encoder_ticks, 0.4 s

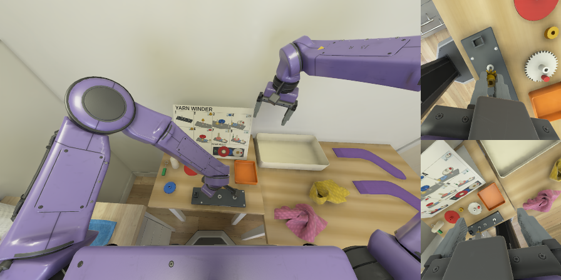R joints 150 27 29 94 116 87 -151, 520 -225 363, 0 0 -100, -42 -91 0, 94. L joints 121 -6 47 115 90 53 -37, 332 -1 99, 7 10 -99, 80 -60 0, 16. Torso joints 838. Base. Head 0 52. Camera 125 -1 727, 62 0 -79, 0 -100 0
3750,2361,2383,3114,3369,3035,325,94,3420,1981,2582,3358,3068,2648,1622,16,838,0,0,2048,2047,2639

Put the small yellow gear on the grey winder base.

3750,2361,2383,3114,3369,3034,325,94,3404,1971,2571,3348,3058,2639,1645,0,838,0,0,2048,2048,2639
